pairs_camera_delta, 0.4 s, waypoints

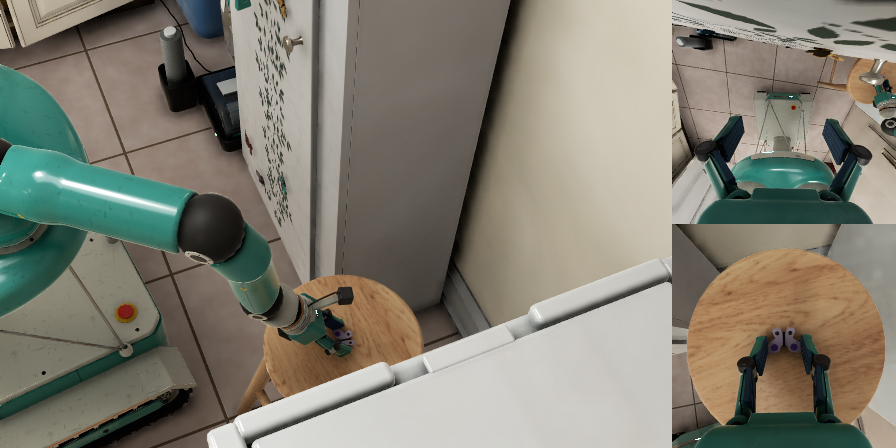R 4 203 1709, 54 37 76, 23 81 -55, 42. L -180 -395 1595, -3 57 82, 50 72 -48, 96. Camera 1994, 3 -57 -82

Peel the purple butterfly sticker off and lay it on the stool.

R: position x=-1 y=+4 z=+6 grip=+14 | L: position x=+0 y=+0 z=+0
